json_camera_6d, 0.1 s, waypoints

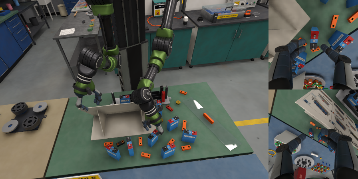R -207 74 723, 7 72 69, 70 -53 48, 41, tips 0 -29 145, 12 29 146, -12 29 146. L 101 222 814, 7 73 68, 73 43 -53, 41, tips 0 29 145, 12 -28 147, -12 -28 147. Base. Camera 859, -7 -72 -69
{"right": {"position": [-0.207, 0.074, 0.723], "rotation": [-0.707, -0.449, 0.545, 0.703, -0.526, 0.479], "gripper": 0.041, "thumb": [0.000, -0.029, 0.145], "index": [0.012, 0.029, 0.146], "middle": [-0.012, 0.029, 0.146]}, "left": {"position": [0.101, 0.222, 0.814], "rotation": [0.681, -0.538, 0.497, 0.729, 0.430, -0.533], "gripper": 0.041, "thumb": [0.000, 0.029, 0.145], "index": [0.012, -0.028, 0.147], "middle": [-0.012, -0.028, 0.147]}, "base": [0.000, 0.000, 0.000]}

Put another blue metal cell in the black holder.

{"right": {"position": [-0.207, 0.074, 0.723], "rotation": [-0.716, -0.444, 0.539, 0.695, -0.530, 0.486], "gripper": 0.041, "thumb": [0.000, -0.029, 0.145], "index": [0.012, 0.029, 0.147], "middle": [-0.012, 0.029, 0.147]}, "left": {"position": [0.103, 0.240, 0.832], "rotation": [0.686, -0.534, 0.494, 0.724, 0.435, -0.535], "gripper": 0.036, "thumb": [0.000, 0.026, 0.146], "index": [0.012, -0.024, 0.147], "middle": [-0.012, -0.023, 0.147]}, "base": [0.000, 0.000, 0.000]}
